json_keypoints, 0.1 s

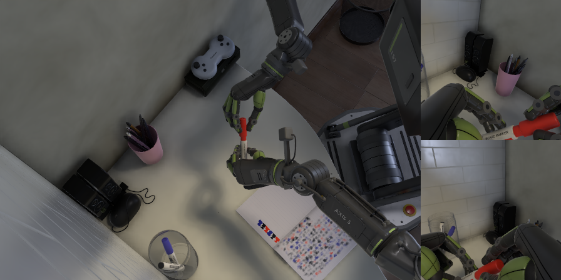R 491 84 217, 19 67 -72, 97 -3 23, 9, tips 15 40 125, 22 63 127, 4 64 127, -12 73 122, -27 75 110. L 510 135 174, 13 -71 -70, -98 -20 2, 10, tips 12 -28 125, 28 -51 125, 9 -56 125, -10 -38 58, -21 -41 53. Camera 531 564 1259, 4 -40 -91, -99 12 -10
{"right": {"points": [468.6, 3.9, 303.2, 477.4, 84.8, 213.8, 505.5, 84.0, 220.5], "thumb": [14.6, 39.8, 124.7], "index": [21.7, 63.2, 127.1], "middle": [3.6, 64.1, 127.2], "ring": [-12.5, 73.3, 121.8], "little": [-27.2, 74.7, 109.5]}, "left": {"points": [494.5, 219.4, 257.5, 495.3, 131.7, 174.3, 524.5, 137.6, 173.7], "thumb": [12.0, -28.4, 125.0], "index": [28.2, -50.7, 125.4], "middle": [8.6, -55.8, 124.9], "ring": [-9.6, -37.8, 58.3], "little": [-21.5, -40.7, 52.7]}}

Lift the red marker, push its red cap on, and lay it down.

{"right": {"points": [468.2, 6.4, 301.0, 481.4, 87.1, 212.7, 500.8, 86.5, 217.3], "thumb": [13.9, 56.2, 118.6], "index": [20.8, 55.2, 125.0], "middle": [4.1, 55.3, 123.6]}, "left": {"points": [494.5, 219.3, 257.6, 500.1, 132.6, 174.3, 519.7, 136.6, 173.8], "thumb": [18.3, -62.5, 111.8], "index": [18.9, -35.2, 118.0], "middle": [4.7, -39.1, 115.7], "ring": [-9.7, -37.7, 58.2], "little": [-21.0, -40.3, 53.3]}}
